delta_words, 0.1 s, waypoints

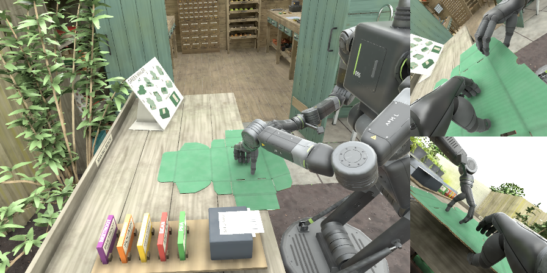R 239 624 966, -64 73 -23, -69 -68 -25, 54, tips 16 11 124, 21 79 125, 4 80 125, -12 80 122, -28 82 109. L 138 641 843, 0 100 -5, 15 -5 -99, 63, tips 15 -6 125, 21 -84 125, 4 -84 125, -12 -88 122, -28 -90 109. Base. Camera 1519, -3 51 86, 100 5 0

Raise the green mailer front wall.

R left 15 up 28 tipaway 1 cw 1 tipright 3 close 13t498504500i500499500m500500500r500500500l500501500 L right 3 down 13 near 4 tipnear 2 open 5t500500500i500495501m500494501r500500500l500500500 B500500500
